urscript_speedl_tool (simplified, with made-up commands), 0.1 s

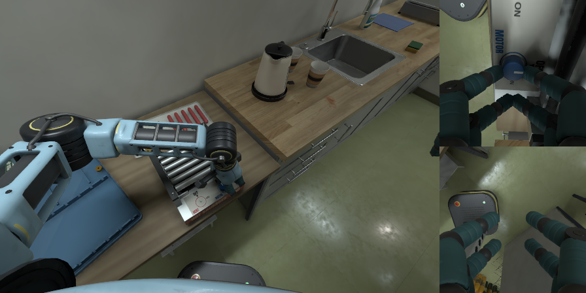R 408 278 172, 0 100 0, 99 0 -13, 28, tips 18 -22 131, 19 22 131, -19 22 131, -19 -22 131. L 26 542 259, 10 99 7, -60 1 80, 17, tips 18 17 129, 19 -16 130, -19 -5 127, -19 5 127. Base. Camera 1345, 0 81 59, 100 0 0

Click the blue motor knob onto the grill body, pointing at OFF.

right: speedl(in_tool([0.000, 0.000, 0.000, 0.00, 0.00, 0.00]), a=5)
right: rq_move(190)
right: set_thumb([0.000, 0.000, 0.000])
right: set_index([0.000, 0.000, 0.000])
right: set_middle([0.000, 0.000, 0.000])
right: set_ring([0.000, 0.000, 0.000])
left: speedl(in_tool([0.000, 0.000, 0.000, 0.00, 0.00, 0.00]), a=5)
left: rq_move(207)
left: set_thumb([0.000, 0.022, 0.000])
left: set_index([0.000, -0.027, 0.002])
left: set_middle([0.000, -0.023, 0.002])
left: set_ring([0.000, 0.023, 0.002])
set_base([0.000, 0.000, 0.00])
